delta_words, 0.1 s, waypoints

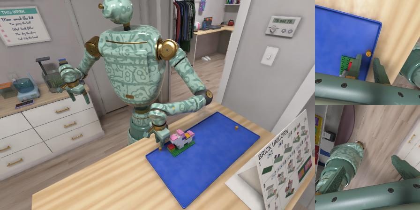R -538 538 796, 1 100 3, -95 0 32, 110. L -7 611 488, 1 100 0, -58 1 82, 28. Base. Camera 686, -2 60 80, 100 3 0

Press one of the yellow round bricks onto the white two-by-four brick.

R right 1 down 1 near 1 L left 2 down 23 tipaway 0 B500500500
